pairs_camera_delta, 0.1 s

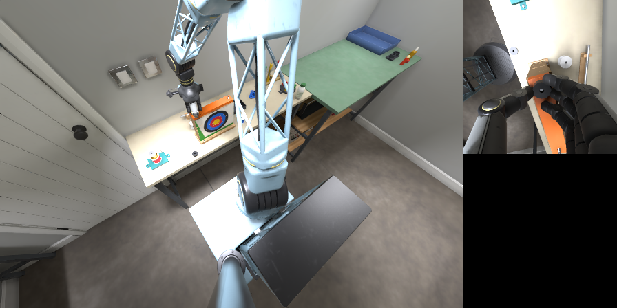R -196 -232 831, -1 47 88, -29 -85 45, 28, tips 0 -23 175, 30 13 175, 0 28 178, -30 13 175. Base. Camera 864, 0 -50 -87

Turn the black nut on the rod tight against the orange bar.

position x=+0 y=-1 z=+1 rotation rx=+0.0 ry=+4.4 rz=+7.7 grip=-15 thumb thumb_x=+0 thumb_y=+11 thumb_z=-4 index index_x=+0 index_y=+4 index_z=+1 middle middle_x=+0 middle_y=-15 middle_z=-4 ring ring_x=+0 ring_y=+0 ring_z=+0 | base forward=+0 left=+0 turn_left=+0.0
